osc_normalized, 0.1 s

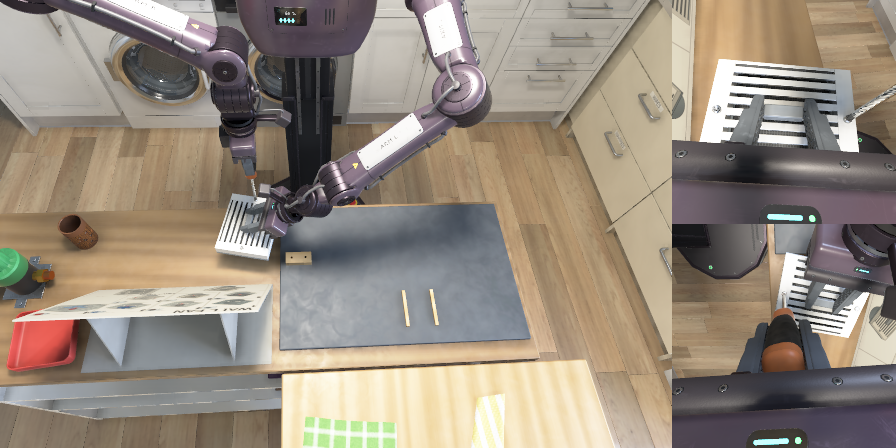R 331 -140 237, 0 -1 -100, 100 8 0, 29. L 400 -155 103, -16 -76 -63, -98 21 0, 39. Base. Camera 916 -11 1000, -48 6 -87, 6 100 4

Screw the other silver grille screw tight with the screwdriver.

[0.003, 0.000, 0.000, -0.013, -0.006, -0.326, 1.00, 0.000, 0.000, 0.000, 0.000, 0.000, 0.000, 0.46, 0.000, 0.000, 0.000]
